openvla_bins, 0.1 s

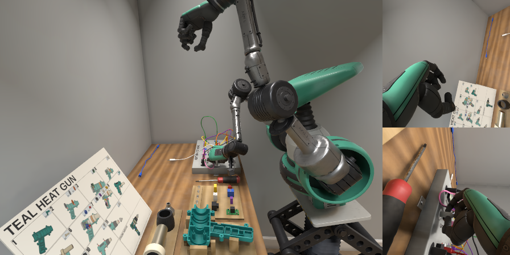R 133 177 1151, 20 45 87, -96 -10 27, 0, tips 14 38 104, 18 59 109, 6 45 63, -10 43 56, -22 42 51. L -3 -226 681, -32 94 9, 66 29 -69, 13, tips 17 -27 107, 17 -66 107, 6 -44 75, -10 -40 66, -21 -39 59. Base. Camera 536, -5 -96 -27

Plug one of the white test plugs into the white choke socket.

128 127 128 128 128 128 2 126 123 134 126 133 133 128 128 130 128 128 128 129 127 129 128 128 128 128 128 128 33 128 128 128 128 128 128 128 128 128 128 128 128 128 128 128 128 128 128
